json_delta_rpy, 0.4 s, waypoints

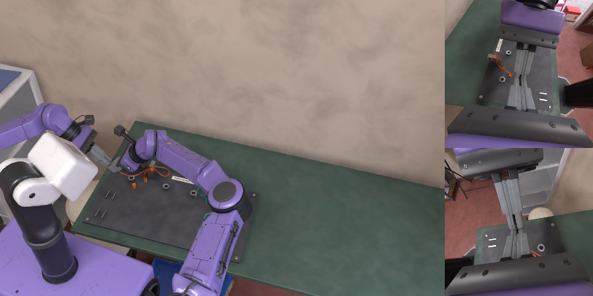R 497 188 120, -9 70 -71, 99 13 0, 3. L 494 214 138, 9 -70 -71, -99 -12 0, 3. Base. Camera -242 -426 1196, 65 23 -73, 37 -93 4

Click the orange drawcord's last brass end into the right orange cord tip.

{"right": {"position": {"x": -0.6, "y": -0.1, "z": 0.2}, "rotation": {"roll": 0.1, "pitch": -0.1, "yaw": -0.6}, "grip": 0.00}, "left": {"rotation": {"roll": 0.1, "pitch": -0.4, "yaw": -0.3}, "grip": 0.15}}
